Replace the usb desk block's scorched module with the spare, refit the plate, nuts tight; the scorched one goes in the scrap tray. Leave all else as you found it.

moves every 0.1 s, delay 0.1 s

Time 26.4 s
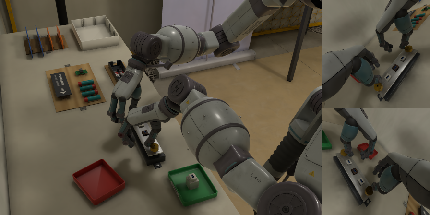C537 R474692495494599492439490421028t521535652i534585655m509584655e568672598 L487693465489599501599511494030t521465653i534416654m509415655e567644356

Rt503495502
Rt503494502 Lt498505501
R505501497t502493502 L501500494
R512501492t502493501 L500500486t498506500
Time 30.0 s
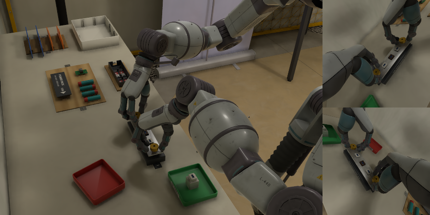C537 R482694502500600500438500421024t521536654i534580655m509580655e571668605 L498695462500600500600500494026t522465654i534419654m509420655e571643353

Rt502520493i499491497m500491496 Lt501488497i499504499m500505498
Rt501517495i499493498m500493497 Lt502474491i498511496m499510495
R500499500t501516495i499493498 Lt503469488i498513495m499513494
R499498499t501520494i498491497m500492497 L499498499t502478492i499506498m499510496
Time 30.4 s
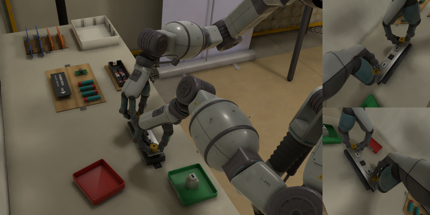C537 R483694502500600500438500421017t522540652i534578654m509577653e571668605 L499695462500600500600500494017t522461652i533424653m509423654e571643353

R499496499t501516495i499492497m500494497 L498496499t502474491i499508498m500512495
R499495500t501512496i499494498m500496498 L498494500t502473490i498509497m500513494
R499493500 L498492500t502472490i498512496m500514494
R500492500t501514496m500495498 L498491500t502476492i499509497m499512495
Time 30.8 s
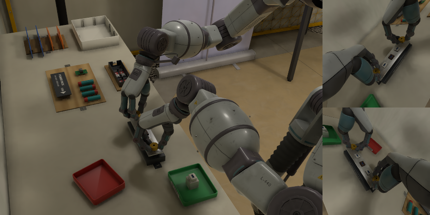C537 R483692502500600500438500421017t522540652i534578654m509577653e570667605 L499693462500600500600500494016t522460652i533424653m509423653e570642352

R500491500t501517495i499493498m500493498 L498490500t501479493i499508498m499511496
R500491500t501516495 L499490500t501482494i499506498m500509497
R500493500t501512497i499494499m499495498 L500492500t500486496i499505499m500507498
R500496500t501510497 Lt500489497i499504499m500506498
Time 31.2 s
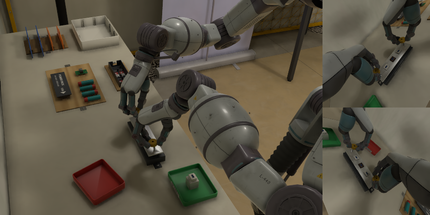C537 R482688502500600500438500421016t522541652i534578654m509577654e569667605 L498689462500600500600500494016t522459652i534423654m509422654e569641352

Rt501509498i498495499m500495498 Lt500490498
Rt501508498m500496499 Lt500492498i499504499m500505498
Rt500507499i499496499m500497499 Lt500493498i499502499
R501498505500503500500t500506498 L499498495500497500500t500495499i499501500m500504499
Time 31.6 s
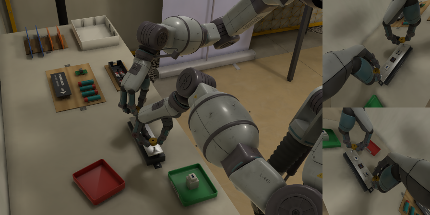C537 R482688502500600500438500421017t522540653i533578654m508577654e568666605 L498689462500600500600500494017t522460653i534423654m508422654e569641352

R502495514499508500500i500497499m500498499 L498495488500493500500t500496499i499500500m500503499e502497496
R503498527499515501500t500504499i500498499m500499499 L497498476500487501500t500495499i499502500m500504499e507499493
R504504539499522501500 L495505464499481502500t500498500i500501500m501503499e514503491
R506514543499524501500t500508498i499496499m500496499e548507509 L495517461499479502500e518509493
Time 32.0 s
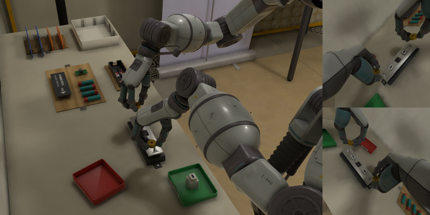C537 R483687511499600499426499432018t522539653i534578654m508578654e579666610 L497688454499600500600501508019t521461653i533422654m508422655e573641349

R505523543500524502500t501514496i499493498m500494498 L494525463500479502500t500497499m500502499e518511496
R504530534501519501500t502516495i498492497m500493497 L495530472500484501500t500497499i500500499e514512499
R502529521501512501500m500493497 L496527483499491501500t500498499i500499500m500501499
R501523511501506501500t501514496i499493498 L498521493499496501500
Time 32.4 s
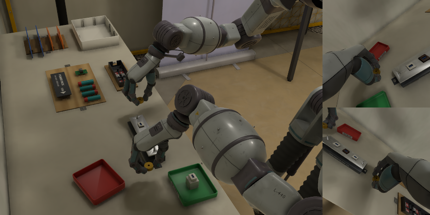C537 R485697527497600498409497458016t522541652i533578654m508577653e597670610 L495699440497600500594503534020t521462653i534422654m509422654e580646348

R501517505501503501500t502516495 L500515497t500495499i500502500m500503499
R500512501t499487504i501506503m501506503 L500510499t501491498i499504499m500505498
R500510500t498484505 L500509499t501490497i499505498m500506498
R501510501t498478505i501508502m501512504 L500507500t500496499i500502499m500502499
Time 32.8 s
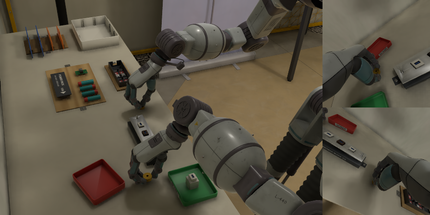C537 R485702529496600498408495462000t523553649i533575654m509572651e600671609 L495705439496600499593504536018t522461653i533422654m509422654e581648349

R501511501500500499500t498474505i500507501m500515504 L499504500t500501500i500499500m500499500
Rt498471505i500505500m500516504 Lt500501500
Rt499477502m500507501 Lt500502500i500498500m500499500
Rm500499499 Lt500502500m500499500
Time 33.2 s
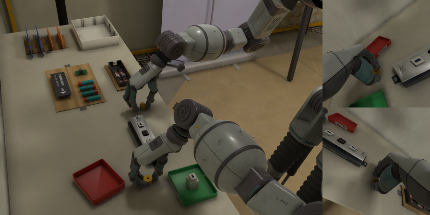C537 R485705529497600499407496462037t521527654i533583655m509587655e600672608 L495706439496600499593504536021t521462653i534421654m509421654e581648349

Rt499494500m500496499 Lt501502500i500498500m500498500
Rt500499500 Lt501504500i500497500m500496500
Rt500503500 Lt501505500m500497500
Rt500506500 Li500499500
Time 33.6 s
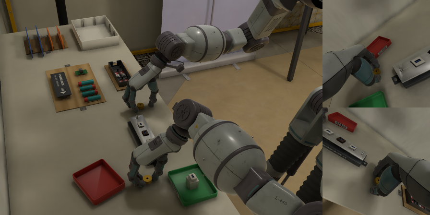C537 R485705529497600499407496462043t521520654i534583655m509584654e600672609 L494706439496600499593504536027t522465653i534418654m509418654e581648349

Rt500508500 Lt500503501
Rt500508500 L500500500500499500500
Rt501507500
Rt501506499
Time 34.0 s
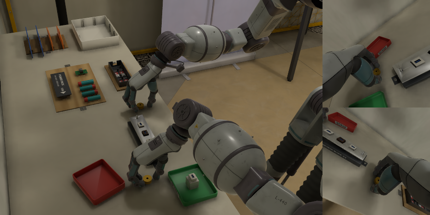C537 R485705529497600499407496462035t521528654i534583655m509584654e600672609 L494706439496600499593504537031t522468653i534417654m509417654e581648349

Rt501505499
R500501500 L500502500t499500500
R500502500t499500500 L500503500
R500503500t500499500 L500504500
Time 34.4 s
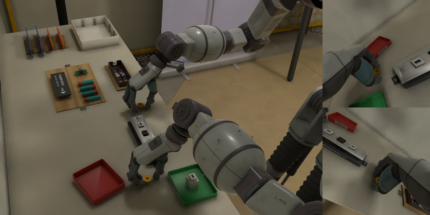C537 R485705529496600498407496462029t522534653i534583655m509584654e601672608 L494706439496600499593504537030t521468653i534417654m509417654e581648349

R500504500 L500505500t500499500
R500505500t500498500
hold
Rt500497501
R499504500 L499505499
Rt500495501i500501500m500501500
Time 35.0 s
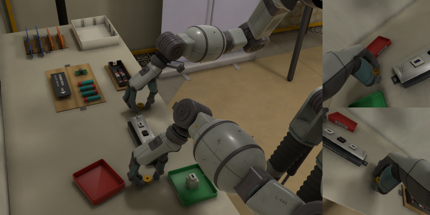C537 R485705529497600499407496462029t521534653i534583655m509584654e600672608 L495706439497600500593503537029t521467653i534417654m509417654e581648349

R499502500t500491501i500505500m500504500 L500503499t501505500i500496501m500496500
R499499500t500486501i500508500m500508500 L500500499t501508500i500493501m500493500
R500496500t500481501i500510500m500510500 L499496500t500510500e497495499
R500492500t500481500i500510500m500510500 L500492500t500508500
R500488500t500494500 L500487500t500502500
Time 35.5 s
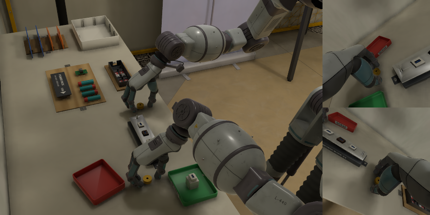C537 R485704529497600499407496462055t521518654i534593655m509593654e600671609 L494705439496600499593504537044t522475653i534411655m509411654e581647349

R500487500t500502500 L501486500t500498500
R501481497500500501500t500505500 L502482496500500502500
R502474491500500504500 L505480489499500504500
R505472478499500509500 L510478479500500508500e519487478
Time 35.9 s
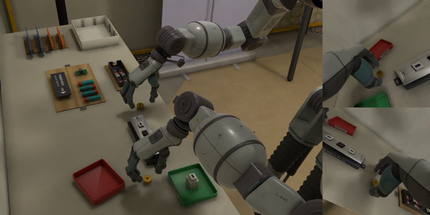C537 R485697528495600498408495462060t521517654i534598655m509598654e598671609 L495698437494600499593506537044t522474653i534411655m509410654e582645346

R508475463498500514500 L515479469500500512500e534483469
R509483453497500513500 L516484469500501512500e538485471
R509489449497500509500 L512490476500501509500e531489479
R507498448498500502500 L506497486500500505500e518494489
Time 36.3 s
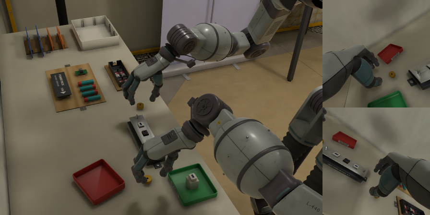C537 R488687511478597495410477463060t521517653i534598655m509598654e601680597 L500689426478598499591521536043t522474653i534410655m509410654e596638335

R503504448499500495500
R502512451501500489500 L499501500
R502518456504499486500
R502518467504499488500
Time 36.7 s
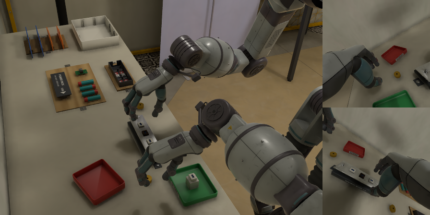C537 R490690490487599495408486463060t521517653i534598655m509598654e589689576 L501689424475597498590524536043t522474653i534410655m509410654e597638334

R502515481502500492500
R502514492501500495500
R501512497
R500509499
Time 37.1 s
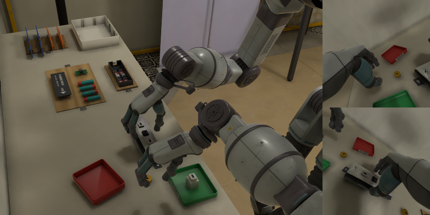C537 R491697482498600499407498462060t521517653i534598655m509598654e586691570 L501689423475597498590523536043t522474653i534410655m509410654e598638334

hold
hold
hold
R500500500t500504500i500496500m500496500
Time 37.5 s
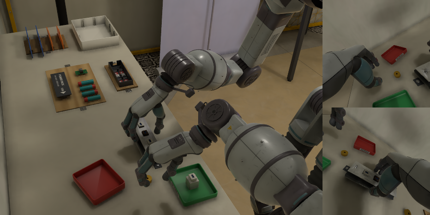C537 R491698482498600499407498462060t521517653i534598655m509598654e587691570 L501689423475597499590523536043t522474653i534410655m509410654e598638334

Rt500505500i500495500m500495500
Rt500505500i500495500m500495500
Rt500505500i500495500m500495500
Rt500504500i500495500m500495500
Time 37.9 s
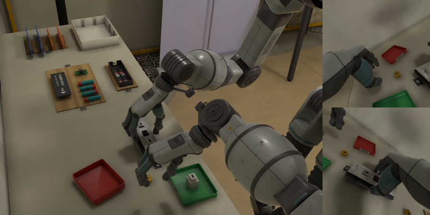C537 R491698482498600499407498462049t522523654i534593655m509593654e587691570 L501689423475597499590523536043t522474653i534410655m509410654e598638334

Rt500504500i500500499m500501500
Rt500502499i500498499m500499499
Rt500508498i500495499m500496498
Rt501512497i499492499m500492498
Rt501513498i499492499
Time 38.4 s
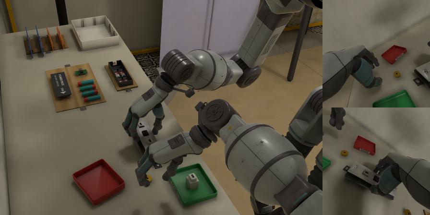C537 R491699482498600499407498462045t522526653i534592654m509592654e587691570 L501689423475597499590523536043t522474653i534410655m509410654e598638334

R500499500i499492499
R500498500
R500497500
R500496500
hold
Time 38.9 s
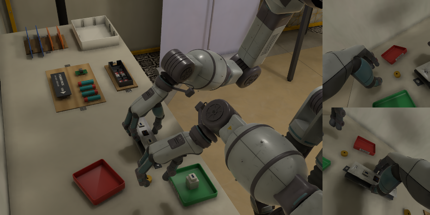C537 R491698482498600499407498462045t522526653i534591654m509591654e586691570 L501689423475597499590523536043t522474653i534410655m509410654e598638334

hold
hold
R501498500
R501495500
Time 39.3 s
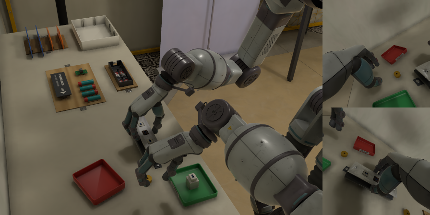C537 R491697482498600499407498462045t522526653i534591654m509591654e586691570 L501689423475597499590523536043t522474653i534410655m509410654e598638334

R500493500
R500491500
R500489501
R500486501
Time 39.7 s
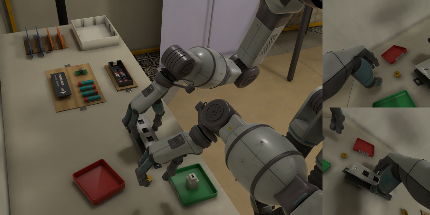C537 R491693482498600499407498462045t522525653i534591654m509591654e584691570 L501689423475597499590523536043t522474653i534410655m509410654e598638334

R500483500
R499480501 L500499501
R496479511500500502500 L499496507500500502500
R491480524500500504500 L498492515500500503500
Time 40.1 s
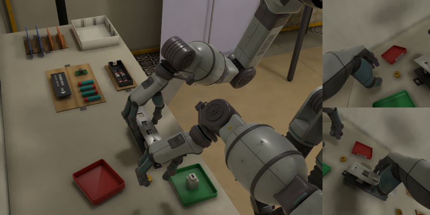C537 R490685484496600499407496462045t522525653i534591654m509591654e580690570 L500688424474597499590524536043t522474653i534410655m509410654e597638334

R486484538501500507500 L496491529500500505500
R483487546501500508500 L494493542501500506500e475521526
R483490549500500509500 L493496548502500505500e470523531
R482491549500500509500 L491497548502500502500e469522535
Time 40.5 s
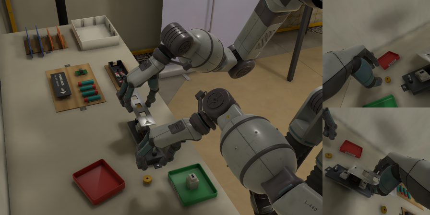C537 R483679502485599500408486462045t522525653i534591654m509591654e584684585 L498685441467595501588530537043t522474653i534410655m509410654e587646344

R482492549500500509500 L491499548502500498500e467521538
R482492549500500510500 L491500548502500495500e465517541
R482495549501500510500 L490502549501501491500e462514544
R483495547501500509500 L489502549500501488500e460510548
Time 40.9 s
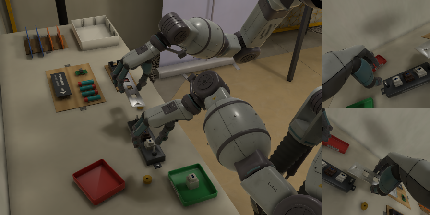C537 R474675523471596500411473462045t522525653i534591654m509591654e593677601 L494685462474597503590523537043t522474653i534410655m509410654e572654362

R487497537500501507500 L489504548499500485500e460507551
R491498525500501505500 L489506544498500483500e464504552
R495499512 L492509533498500486500e475503540
L495509520499500492500
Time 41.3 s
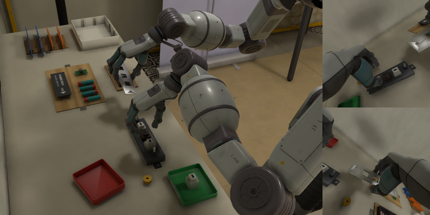C537 R469674535464593500413467462045t522525653i534591654m509591654e598672608 L491688480497600501593503537043t522474653i534410655m509410654e557657383

R501500499500500501500 L498506508499500497500
R501499499
hold
hold
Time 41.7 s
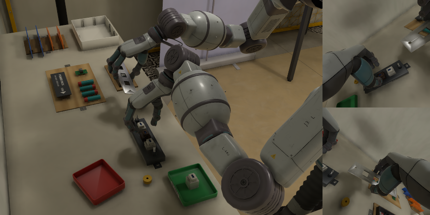C537 R470674535464593500414466462045t522525653i534591654m509591654e599672607 L490690482500600500593501537043t522474653i534410655m509410654e556657386

L500501500
hold
hold
L500501500
hold
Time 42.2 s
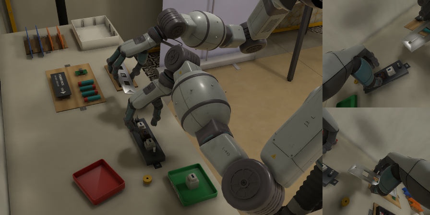C537 R470674535464593500414466462045t522525653i534591654m509591654e599672607 L490690482499600500593501537043t522474653i534410655m509410654e556657386

hold
hold
L500505500
L500511499500500501500
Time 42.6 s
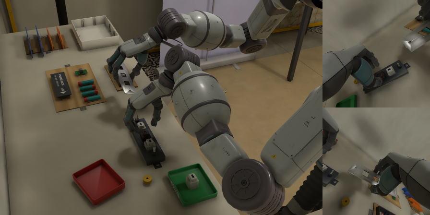C537 R470674535464593500414466462045t522525653i534591654m509591654e599672607 L490691483499600500593501537043t522474653i534410655m509410654e556657386

L500515499499500502500
L500515499499500502500
L500513499
L500511499500500501500t500499500i500503500m500502500
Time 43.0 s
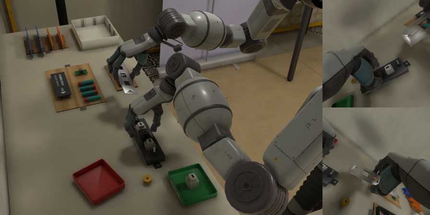C537 R470674535464593500414466462045t522525653i534591654m509591654e599672607 L490697482497600499593503537043t522474653i534410655m509410654e559660386

L500509499t500496500i500506500m500505500
L500507500i500506500e500500499
L500504500t500496500i500506500m500505500
Lt500497500i500506500m500505500
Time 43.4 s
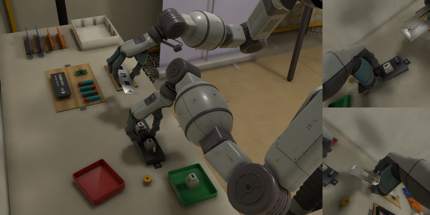C537 R470674535464593500414466462045t522525653i534591654m509591654e599673607 L490700482497600499593504537034t522470653i534417655m509415654e559660385

Lt500497500i500506500m500505500
Lt499496500i500506500m500505500
Lt499501500i500502499m500505500
L500499500t500499500i500503499m499500500
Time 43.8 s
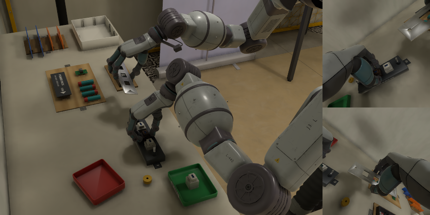C537 R470674535464593500414466462045t522525653i534591654m509591654e599673607 L490700482497600499593503537027t522469653i534422655m509421655e559660385

L500497500t500493499i499505499m499502499
L500493501t501486497i499508498m500504498
L500488500t501482495i498510497m500507497
L500483500t502483496
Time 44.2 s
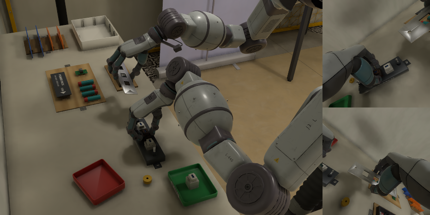C537 R470674535464593500414466462045t522525653i534591654m509591654e599673607 L490697482497600499593504537025t521468653i534423655m509421654e559660385

L499480498500500501500t502483496i498511497m499508497
L494478490502500506500e499491487
L489477479504500513500e507489473
L482481467504500519500e518490462
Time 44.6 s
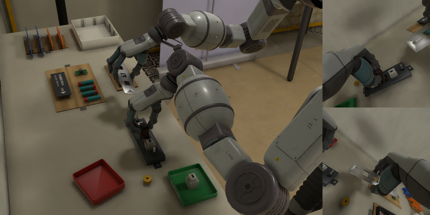C537 R469675535464593500414466462045t522525653i534591654m509591654e599673607 L487688478487599501592512537025t521468653i534423655m509422654e559656379

L476487459504500521500e525491457
L472493455502500517500e524489459
L470497455500500511500e517487466
L467499456498499502500e507482474
